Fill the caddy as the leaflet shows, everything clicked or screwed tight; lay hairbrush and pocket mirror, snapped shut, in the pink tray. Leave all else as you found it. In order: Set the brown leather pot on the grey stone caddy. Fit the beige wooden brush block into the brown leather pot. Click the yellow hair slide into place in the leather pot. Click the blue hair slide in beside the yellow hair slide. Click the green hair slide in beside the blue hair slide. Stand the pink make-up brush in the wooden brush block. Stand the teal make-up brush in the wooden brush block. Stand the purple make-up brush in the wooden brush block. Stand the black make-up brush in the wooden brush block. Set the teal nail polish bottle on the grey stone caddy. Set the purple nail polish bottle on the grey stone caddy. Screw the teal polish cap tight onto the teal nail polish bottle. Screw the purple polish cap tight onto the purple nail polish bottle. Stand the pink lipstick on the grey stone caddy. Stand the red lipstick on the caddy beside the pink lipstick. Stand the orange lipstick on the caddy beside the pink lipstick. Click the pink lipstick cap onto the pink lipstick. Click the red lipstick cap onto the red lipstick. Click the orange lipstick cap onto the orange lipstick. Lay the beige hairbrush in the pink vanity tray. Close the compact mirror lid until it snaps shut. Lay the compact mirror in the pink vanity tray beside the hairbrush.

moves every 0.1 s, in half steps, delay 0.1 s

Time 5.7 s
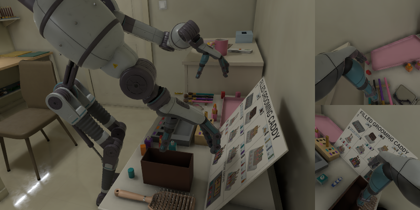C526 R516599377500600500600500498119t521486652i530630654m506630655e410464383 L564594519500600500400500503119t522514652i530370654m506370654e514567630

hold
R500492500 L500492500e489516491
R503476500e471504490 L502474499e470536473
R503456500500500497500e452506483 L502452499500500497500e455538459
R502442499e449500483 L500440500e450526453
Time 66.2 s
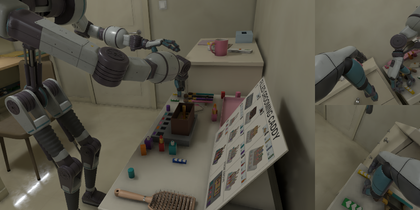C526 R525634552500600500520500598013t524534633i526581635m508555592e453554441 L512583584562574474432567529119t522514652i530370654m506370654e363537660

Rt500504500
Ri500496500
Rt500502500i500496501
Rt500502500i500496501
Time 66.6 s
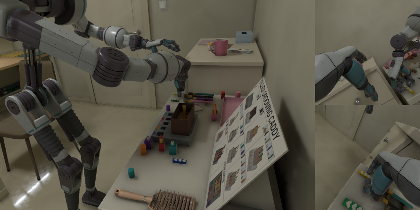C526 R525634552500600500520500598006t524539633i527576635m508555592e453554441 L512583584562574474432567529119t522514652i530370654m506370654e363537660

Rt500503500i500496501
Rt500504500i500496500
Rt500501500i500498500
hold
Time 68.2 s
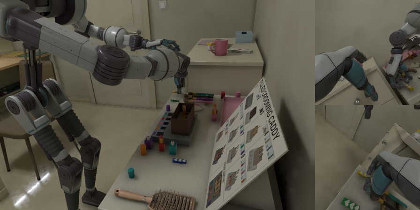C526 R525626550504600499521500598001t524542632i528572635m509555580e455549435 L512583585562574474432567529119t522514652i530370654m506370654e363538660

R489434444494502474500
R487440432493502467500
R486442431492502465500
R486444431492502465500m500501499
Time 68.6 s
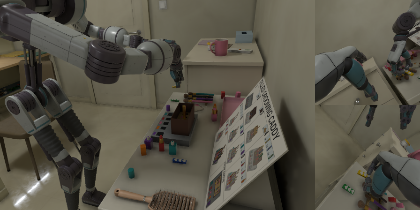C526 R524614539523597495522500598001t524542633i528571635m509555579e455543420 L512583584562574474432567529119t522514652i530370654m506370654e363538660

R486446431492502465500
R487448429490504464500
R489450431490504464500
R487458429490504464500
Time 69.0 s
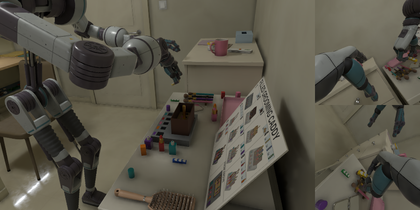C526 R522602524547588489524500597001t524542633i528571635m509556579e449541402 L512583584562574474432567529119t522514652i530370654m506370654e363538660

R487464429489502465500
R487470429489502465500e454512439
R490474430490504464500e451516442
R490482430490504464500
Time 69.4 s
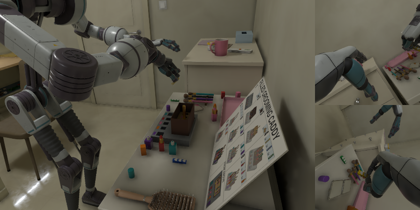C526 R520593509567572482526499597001t524542633i528571635m509556579e440543389 L512583584562574474432567529119t522514652i530370654m506370654e363538660

R490488430490504464500
R492490428490502464500
R489496428490502464500
R490502427489504462500
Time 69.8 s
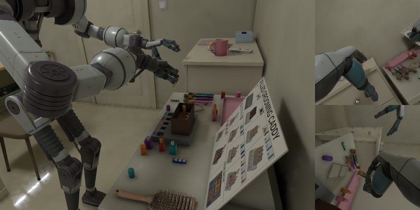C526 R519589494582552477528498596001t524542633i528571635m509556579e428548377 L512583584562574474432567529119t522514652i530370654m506370654e363538660

R492508428490504461500e419544464
R492510431490504464500
R493510433490504464500
R494512437492502465500
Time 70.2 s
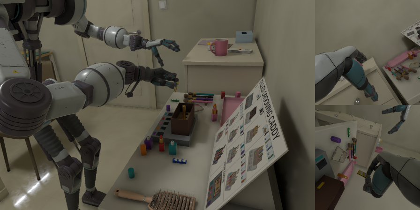C526 R518588480592528472530497595001t524542633i528571635m509556579e412556369 L512583584562574474432567529119t522514652i530370654m506370654e363538660

R495512441493502470500
R496512449492502472500e440528488
R497514453492502475500
R497522466494502481500
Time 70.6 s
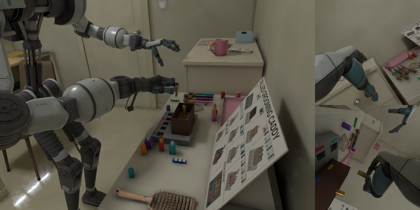C526 R517589468595507470530495595001t524542633i528571635m509556579e397563365 L512583584562574474432567529119t522514652i530370654m506370654e363537660

R499532480497502490500
R501534492
R502520496
R500508497499500498500
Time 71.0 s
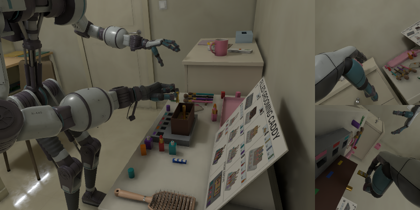C526 R516593464595500469531495595001t524542633i528571635m509556579e391567366 L512583584562574474432567529119t522514652i530370654m506370654e363537660

R500502500
hold
hold
hold
R500502500501506502500
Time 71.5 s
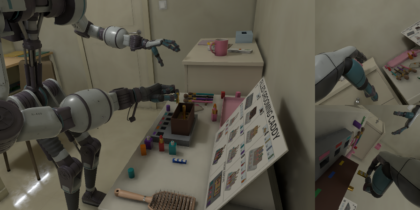C526 R516594464595499469530495595001t524542633i528571635m509556579e390568366 L512583584562574474432567529119t522514652i530370654m506370654e363537660

R500504500501510504500
R501506502500512506500
R501506502500510506500
R501508502
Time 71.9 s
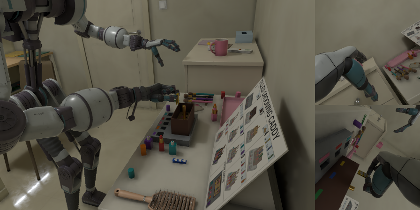C526 R517595463593501464536496593001t524542633i528571635m509556579e391569368 L512583584562574474432567529119t522514652i530370654m506370654e363537660

R500506500
R502508499
R500508500
R500510500
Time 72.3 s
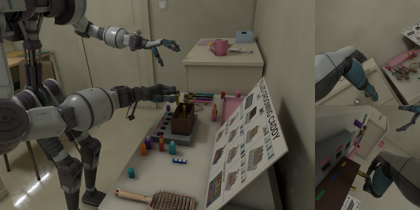C526 R517596464592503462538496592001t524542632i528571635m509556579e392570369 L512583584562574474432567529119t522514652i530370654m506370654e363537660

R500508500e501500502
Re503498500
hold
hold
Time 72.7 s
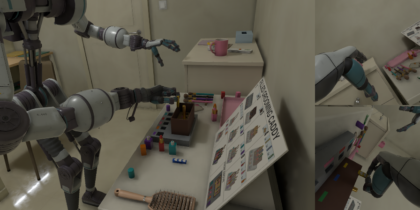C526 R517598464593503462538496592001t524542633i528571635m509556579e392570369 L512583584562574474432567529119t522514652i530370654m506370654e363537660

R500514500
R500526500
R500532500
R500524500
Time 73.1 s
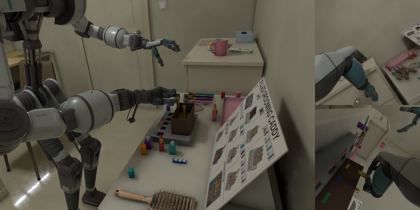C526 R517600464593503462538496592001t524542633i528571635m509556579e391571370 L512583584562574474432567529119t522514652i530370654m506370654e363537660

R500516500
hold
hold
hold
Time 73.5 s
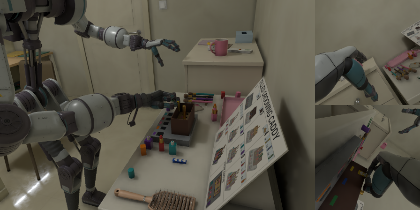C526 R517604464593503462538496592001t524542633i528571635m509556579e390573371 L512583584562574474432567529119t522514652i530370654m506370654e363537660

Rt500502499i500497499
R502500499500502500500t500499500i500499500
Ri500501500
hold
Rt500499500i500502500
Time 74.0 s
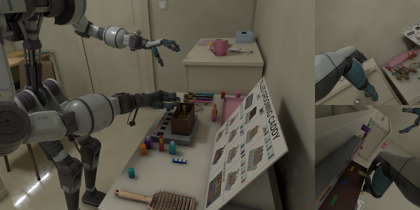C526 R517604463592503461539496592002t524541633i527572635m509556579e390573371 L512583584562574474432567529119t522514652i530370654m506370654e363537660

R500498500i500502500
R500488500t500494500i499506500m500500501e506490495
R500478497500498500500i499507500m500499506e507484489
R500478487499494498500t500497500m500498509e499478477
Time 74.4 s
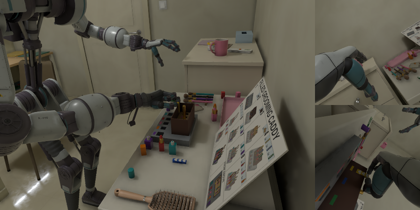C526 R517603463592503461539496592006t524539633i527575635m509556579e391573371 L512583584562574474432567529119t522514652i530370654m506370654e363537660

R496488474496492498500m500498509
R495494470493490498500i499501500m500500507
R496498474493490498500m500501505
R499506483
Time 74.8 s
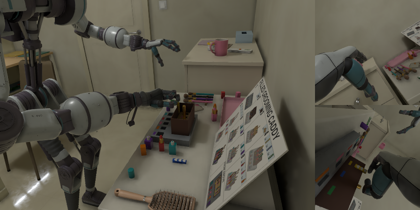C526 R516600460594501466534498594010t524536633i526580635m509554590e389568366 L512583584562574474432567529119t522514652i530370654m506370654e363538660

R500510494
R500512500
R500512500
R500514500
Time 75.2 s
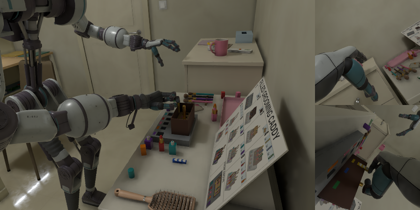C526 R516601458595500468532499595011t524536633i526581635m509555592e388567364 L512583584562574474432567529119t522514652i530370654m506370654e363537660

R500518500
hold
R499516498i500499500
hold
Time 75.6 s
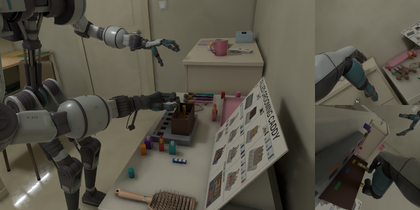C526 R516602458595500468532499595011t524536633i526581635m509555592e387568365 L511583584562574474432567529119t522514652i530370654m506370654e363537660

hold
R500502500
R496488501
R481482506497500500500e497488490
R463480513e488490489
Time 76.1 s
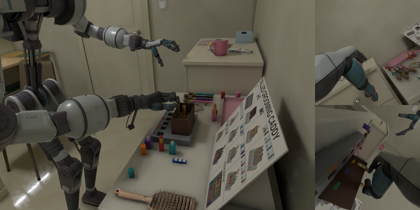C526 R516601458595501468532499595011t524536633i526581636m509555592e387568364 L512583584562574474432567529119t522514652i530370654m506370654e363538660

R455486515e482496491
R459494514e482502494
R474498509
R490500503
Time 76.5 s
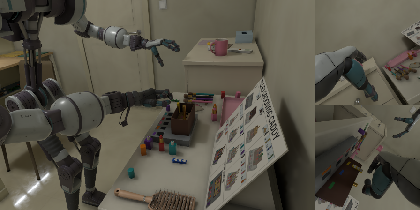C526 R508598460595500469531499595011t524536633i526581635m509555592e384567362 L511583584562574474432567529119t522514652i530370654m506370654e363538660

hold
hold
hold
hold
R501498492502498509500t500499501i500501500
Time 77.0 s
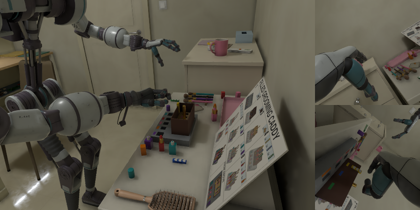C526 R506598461595500468532499595011t524536633i526581635m509555592e384567362 L512583584562574474432567529119t522514652i530370654m506370654e363537660

R502496480506498519500
R506494466509500526500
R506496461510500531500
R508492454511500535500
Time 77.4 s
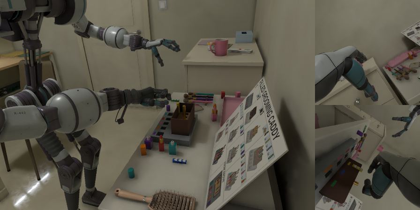C526 R507598457595511469531500595012t524535634i526581635m509555592e384562358 L512583584562574474432567529119t522514652i530370654m506370654e363538660

R508492451511498538500e525410452
R510494447512498539500
R512494443512498539500
R512494440511500541500
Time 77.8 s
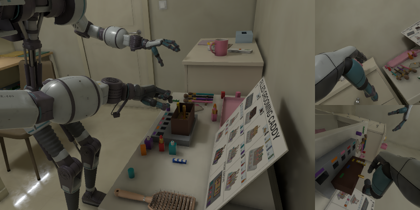C526 R508598448589536472530500595012t524535634i526581635m509555592e388545349 L512583584562574474432567529119t522514652i530370654m506370654e363538660

R512494440511500541500
R514494439511500541500e525392474
R514494439512500539500e523398481
R513496442513500537500e525404486
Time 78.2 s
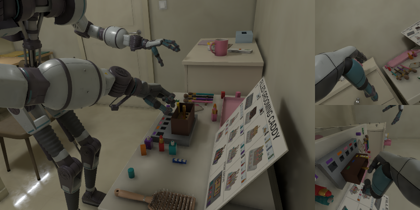C526 R510598436576561476529501596012t524535634i526581635m509555592e392525342 L512583584562574474432567529119t522514652i530370654m506370654e363538660

R512500446510498533500e530406493
R511502451507498530500e536408499
R510502460506500526500e538416505
R507508468507500523500e540424510
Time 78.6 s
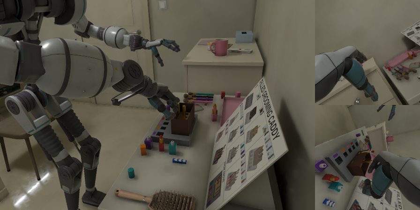C526 R511598425561577482528501596012t524535634i526581635m509555592e397507340 L512583584562574474432567529119t522514652i530370654m506370654e363538660

R507508471506500519500e537430513
R510508471506500519500e537438516
R508512469504502520500e527464514
R511514470504502520500e510506505
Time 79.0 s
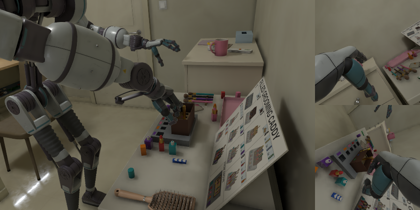C526 R512600419549586486527500596012t524535634i526581635m509555592e404493343 L512583584562574474432567529119t522514652i530370654m506370654e363537660

R510516471507500520500e497540500
R507522468508500522500e493556498
R510530460509500526500
R511542454509500532500
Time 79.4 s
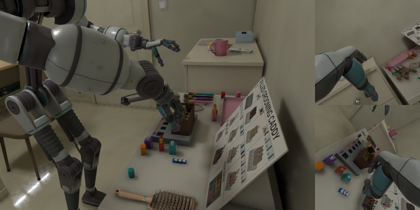C526 R513604413536593489528500596012t524535634i526581635m509555592e404498343 L512583584562574474432567529119t522514652i530370654m506370654e363537660

R512552458509498532500
R513552463509498529500
R508554467508500525500e537538529
R508548472505500522500e537532529
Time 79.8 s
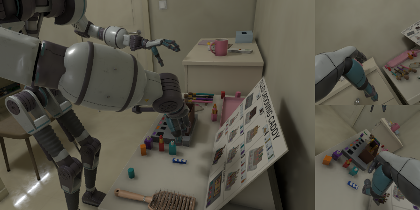C526 R515614405515599496526500596012t524535634i526581635m509555592e409510347 L512583584562574474432567529119t522514652i530370654m506370654e363537660

R506540479504500517500e533528527
R503534485503500516500
R504518489
R502508496
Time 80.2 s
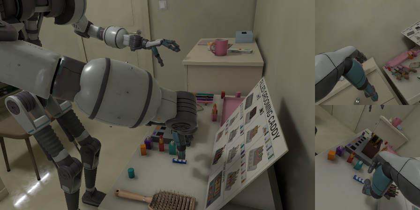C526 R515622400502600501526499596012t524535634i526581635m509555592e415516352 L512583584562574474432567529119t522514652i530370654m506370654e363537660

R499504498
hold
hold
hold
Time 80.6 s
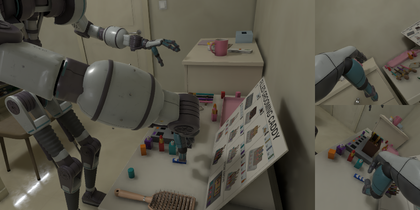C526 R516623399501600500526500596012t524535634i526581635m509555592e416517353 L512583584562574474432567529119t522514652i530370654m506370654e363537660

R500518503501500502500
R500536503
R497546503
R502538499498500501500
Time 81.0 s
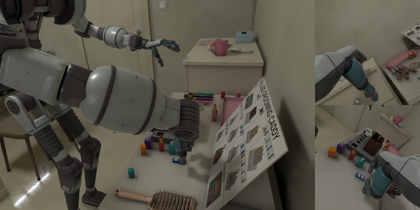C526 R515628400500600501526499597012t524535634i526581635m509555592e417520354 L512583585562574474432567529119t522514652i530370654m506370654e363537660

R500532500e511514509
R500526500e509510508
R500516500
hold
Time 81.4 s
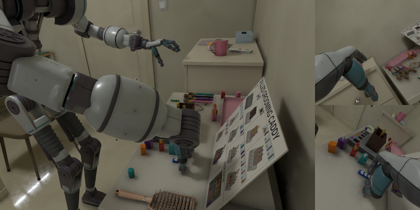C526 R515634400499600500526500597012t524535634i526581635m509555592e418523356 L512583584562574474432567529119t522514652i530370654m506370654e363537660

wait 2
Rt500502500i500499501
Rt500505500i500496501
hold
R497504497i500496501
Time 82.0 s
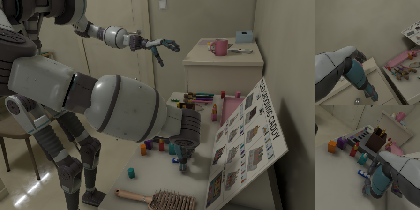C526 R516634400499600500526500597009t524537633i526580635m509555592e419524356 L512583585562574474432567529119t522514652i530370654m506370654e363538660

R497504497i501496501
Rt500502500i501496501
Rt500503500i501496501
Rt500504500i500496501
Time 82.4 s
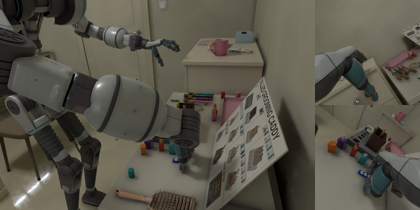C526 R515634400499600500526500597003t524540634i527574635m509555592e419524356 L512583584562574474432567529119t522514652i530370654m506370654e363538660

Rt500500499i499500500
Rt500501498i500499499m500500499
Rt501504497i501497498m500499496
Rt501505498i501496498
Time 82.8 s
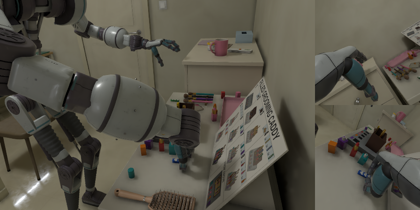C526 R515634400499600500526500597002t524541633i527573635m509555592e419524356 L512583585562574474432567529119t522514652i530370654m506370654e363538660

Ri501495499m500500496
Rm500500496
Rm500500496
Rt500505498i500495498m500500496
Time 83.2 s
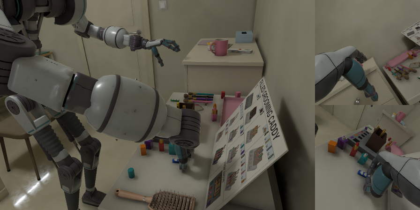C526 R515634400499600500526500597000t524542632i528572635m509554587e419524356 L512583584562574474432567529119t522514652i530370654m506370654e363537660

Rm500500496
R499500498
R499484498m500501497
R500462500500500497500
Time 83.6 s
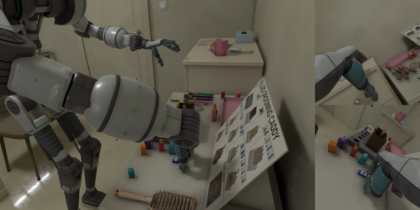C526 R515634400499600500526500597000t524542633i527572635m509554582e418523356 L512583584562574474432567529119t522514652i530370654m506370654e363537660

R499436511497500490500e477456473
R497424524496500483500t501505499m500501498e467444465
R493424535492502472500e458442460
R491434545492502465500e454446461
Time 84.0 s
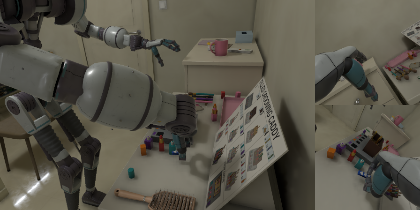C526 R515623402506600498526500596001t524542633i527572635m509555579e414516351 L512583584562574474432567529119t522514652i530370654m506370654e363538660

R490438550492502462500
R492440549492502462500
R493446545492502465500
R495452541491500468500
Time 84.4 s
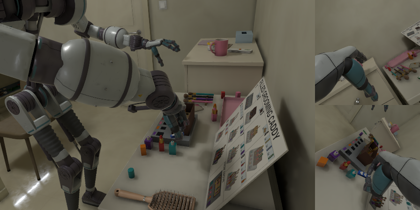C526 R515610411531595491528500596001t524543633i527572635m509556578e406504344 L512583584562574474432567529119t522514652i530370654m506370654e363538660

R494462536492500472500
R495472528495500478500
R494480526497500484500
R494486521498500486500
